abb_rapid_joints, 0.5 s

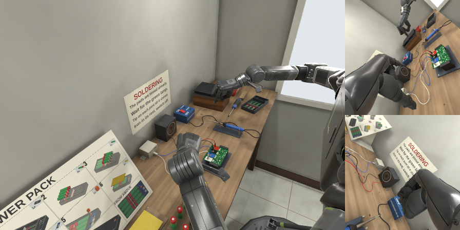R joints 53 66 -53 115 67 -31 -2, 518 -203 977, 45 20 -87, 59 67 46, 0, tips 21 44 80, 17 48 125, 6 43 75, -10 40 66, -23 39 59. L joints 33 56 -22 116 -85 55 134, 455 178 983, 38 -31 -87, -20 89 -40, 71, tips 15 12 123, 15 -104 124, 6 -43 74, -10 -40 66, -22 -38 59. Torso joints 280. Base. Camera 200 607 1487, 49 -67 -56, -83 -55 -7
T_ROB_R: MoveAbsJ [52.9,65.9,-52.6,115.2,67.3,-31.4,-1.9], vmax, fine, tool0;
T_ROB_R: g_MoveTo 0.0;
T_ROB_R: Set_thumb [20.8,44.4,80.2];
T_ROB_R: Set_index [17.2,47.8,124.5];
T_ROB_R: Set_middle [6.1,43.3,74.7];
T_ROB_R: Set_ring [-10.3,39.8,66.3];
T_ROB_R: Set_little [-22.6,39.2,59.5];
T_ROB_L: MoveAbsJ [33.2,56.3,-22.5,116.1,-85.2,54.7,133.7], vmax, fine, tool0;
T_ROB_L: g_MoveTo 70.9;
T_ROB_L: Set_thumb [14.8,12.0,123.0];
T_ROB_L: Set_index [15.1,-104.4,124.1];
T_ROB_L: Set_middle [6.1,-43.4,74.4];
T_ROB_L: Set_ring [-9.7,-40.4,66.2];
T_ROB_L: Set_little [-21.5,-38.5,59.2];
Set_torso [280.4];
Set_base [0.0,0.0,0.0];

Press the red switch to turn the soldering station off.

Stop;
